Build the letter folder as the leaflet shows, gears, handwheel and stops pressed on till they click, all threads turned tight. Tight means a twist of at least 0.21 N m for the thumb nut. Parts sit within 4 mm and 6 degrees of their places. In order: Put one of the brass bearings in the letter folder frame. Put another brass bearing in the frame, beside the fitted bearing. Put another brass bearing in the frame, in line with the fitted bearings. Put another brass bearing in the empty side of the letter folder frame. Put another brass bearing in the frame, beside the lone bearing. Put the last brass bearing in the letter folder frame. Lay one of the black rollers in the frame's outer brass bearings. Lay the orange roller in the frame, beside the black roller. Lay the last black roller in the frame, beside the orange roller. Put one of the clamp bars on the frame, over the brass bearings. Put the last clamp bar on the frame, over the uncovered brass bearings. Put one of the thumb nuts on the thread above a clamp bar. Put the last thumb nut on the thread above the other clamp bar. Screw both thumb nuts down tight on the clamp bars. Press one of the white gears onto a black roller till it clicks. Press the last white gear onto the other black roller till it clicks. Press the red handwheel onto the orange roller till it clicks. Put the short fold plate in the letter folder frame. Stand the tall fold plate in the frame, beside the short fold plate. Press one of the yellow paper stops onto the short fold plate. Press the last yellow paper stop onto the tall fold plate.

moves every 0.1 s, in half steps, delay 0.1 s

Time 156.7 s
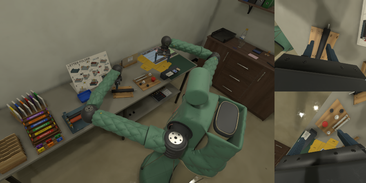C547 R581741578500600500400500494110e702718575 L480790533498600501482498598041e449729409

L526558530495506497500
L514546512
L504524501
L501508498
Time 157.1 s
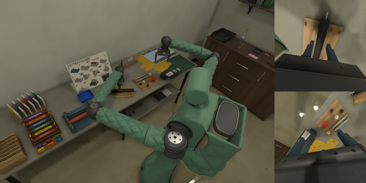C547 R581740578500600500400500493110e702718575 L483800538500600499484501599041e452734415

hold
hold
hold
L499506497
